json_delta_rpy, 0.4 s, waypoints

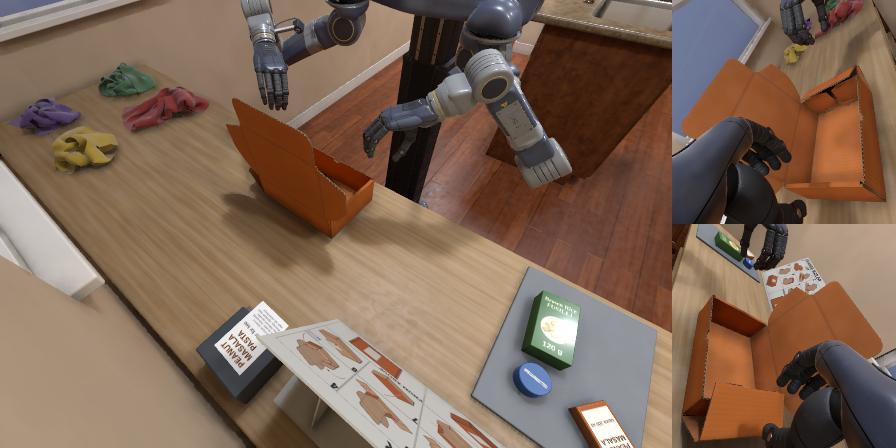R 424 -182 203, 26 14 -95, 48 84 26, 41, tips 15 19 124, 21 75 125, 4 75 125, -13 75 122, -28 77 109. L 434 156 203, 26 -15 -95, -43 87 -25, 42, tips 15 -18 124, 21 -75 125, 4 -75 125, -12 -75 122, -27 -78 109. Base. Camera 922 412 638, -47 -39 -79, -61 79 -2

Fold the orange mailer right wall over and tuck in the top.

{"right": {"position": {"x": 3.7, "y": -1.1, "z": -4.2}, "rotation": {"roll": 2.7, "pitch": -0.1, "yaw": 2.5}, "grip": 0.53, "thumb": {"thumb_x": 0.0, "thumb_y": -8.0, "thumb_z": 0.0}, "index": {"index_x": 0.0, "index_y": 8.0, "index_z": 0.0}, "middle": {"middle_x": 0.0, "middle_y": 8.0, "middle_z": 0.0}, "ring": {"ring_x": 0.0, "ring_y": 8.0, "ring_z": 0.0}, "little": {"little_x": 0.0, "little_y": 7.0, "little_z": 0.0}}, "left": {"position": {"x": 7.4, "y": -4.1, "z": -8.5}, "rotation": {"roll": 1.2, "pitch": -1.6, "yaw": -2.5}, "grip": 0.34, "thumb": {"thumb_x": 0.0, "thumb_y": -8.0, "thumb_z": 0.0}, "index": {"index_x": 0.0, "index_y": 7.0, "index_z": 0.0}, "middle": {"middle_x": 0.0, "middle_y": 7.0, "middle_z": 0.0}, "ring": {"ring_x": 0.0, "ring_y": 5.0, "ring_z": 0.0}, "little": {"little_x": 0.0, "little_y": 6.0, "little_z": 0.0}}, "base": {"forward": 0.0, "left": 0.1, "turn_left": 0.0}}
